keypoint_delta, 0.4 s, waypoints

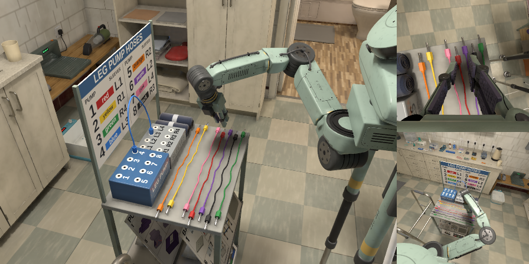R 79 757 1075, 32 89 33, 87 -14 -47, 22. Camera 858, 0 60 80, 100 1 0

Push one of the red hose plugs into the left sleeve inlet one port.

R504539510501494510506487524
